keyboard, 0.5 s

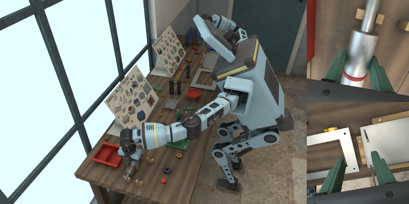R 339 879 1777, -1 100 0, 35 0 94, 46. L -183 1049 795, 1 100 1, 93 -1 -37, 38. Base. Camera 1083, -4 62 78, 100 7 0

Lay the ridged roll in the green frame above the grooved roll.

L> d14 r80 w13 x11
